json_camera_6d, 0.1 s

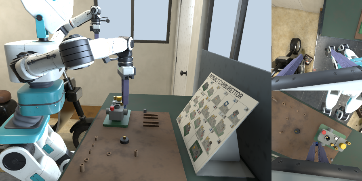R -49 48 906, -1 96 30, -26 -29 92, 12. L -282 -302 1424, -3 96 29, 22 29 -93, 128. Base. Camera 455, 2 -96 -29
{"right": {"position": [-0.049, 0.048, 0.906], "rotation": [-0.966, 0.063, -0.250, -0.257, -0.289, 0.922], "gripper": 0.012}, "left": {"position": [-0.282, -0.302, 1.424], "rotation": [0.976, -0.041, 0.215, 0.218, 0.292, -0.931], "gripper": 0.128}, "base": [0.000, 0.000, 0.000]}

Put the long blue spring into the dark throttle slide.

{"right": {"position": [-0.079, 0.031, 0.932], "rotation": [-0.946, 0.076, -0.316, -0.324, -0.289, 0.901], "gripper": 0.009}, "left": {"position": [-0.282, -0.302, 1.424], "rotation": [0.976, -0.041, 0.215, 0.218, 0.291, -0.931], "gripper": 0.128}, "base": [0.000, 0.000, 0.000]}
